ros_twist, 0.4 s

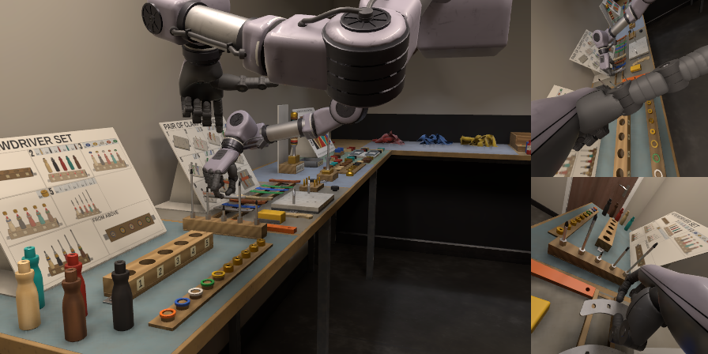R 578 -66 912, -1 0 -100, 26 97 0, 10, tips 15 28 109, 22 61 110, 5 45 63, -12 43 56, -28 40 51. L 390 330 1122, -9 15 -98, -49 85 17, 76, tips 122 -1 32, 30 -143 97, 5 -40 64, -11 -38 59, -27 -36 55. Base. Camera -4 1054 1196, 37 -91 -18, -93 -37 0

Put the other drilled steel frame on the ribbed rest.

right_twist: {linear: {x: 0.000, y: 0.002, z: -0.081}, angular: {x: 0.00, y: 0.00, z: 0.00}}
right_gripper: {position: 0.000}
right_thumb: {thumb_x: 0.000, thumb_y: 0.000, thumb_z: 0.000}
right_index: {index_x: 0.000, index_y: 0.000, index_z: 0.000}
right_middle: {middle_x: 0.000, middle_y: 0.000, middle_z: 0.000}
right_ring: {ring_x: 0.000, ring_y: 0.000, ring_z: 0.000}
right_little: {little_x: 0.000, little_y: 0.000, little_z: 0.000}
left_twist: {linear: {x: 0.000, y: 0.000, z: 0.000}, angular: {x: 0.00, y: 0.00, z: 0.00}}
left_gripper: {position: 0.075}
left_thumb: {thumb_x: 0.000, thumb_y: 0.000, thumb_z: 0.000}
left_index: {index_x: 0.000, index_y: 0.000, index_z: 0.000}
left_middle: {middle_x: 0.000, middle_y: 0.000, middle_z: 0.000}
left_ring: {ring_x: 0.000, ring_y: 0.000, ring_z: 0.000}
left_little: {little_x: 0.000, little_y: 0.000, little_z: 0.000}
cmd_vel: {linear: {x: 0.000, y: 0.000}, angular: {z: 0.000}}
